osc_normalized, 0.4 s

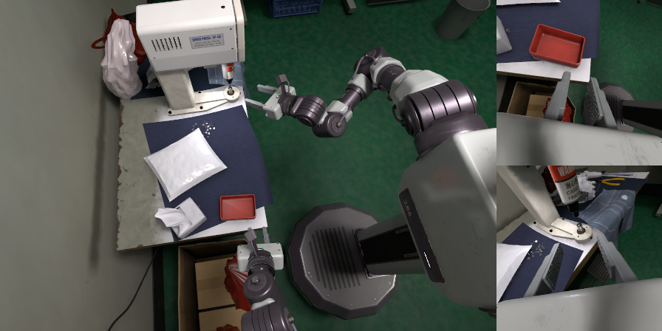R 377 -540 96, 64 -66 -39, -71 -70 0, 60. L 438 -96 67, -7 -70 -71, -100 10 0, 30. Camera 478 28 868, -5 -38 -92, -99 15 -1

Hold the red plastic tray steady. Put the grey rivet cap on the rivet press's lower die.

done
